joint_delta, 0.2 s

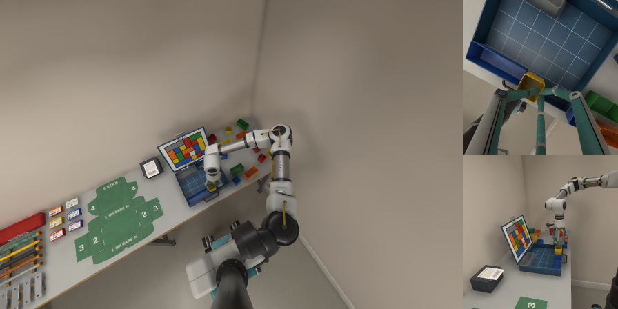R joints 92 39 -113 109 -96 67 -24, 416 -89 935, 0 4 -100, 8 -100 -4, 0, tips 0 -8 198, 4 3 199, -4 3 199. Torso joints 471. Base. Head -25 60. Camera 38 -36 1979, 45 -21 -87, -43 -90 0

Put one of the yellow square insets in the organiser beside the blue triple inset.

R481494493489482485503514t500515495i482488491m519489491 B500500500
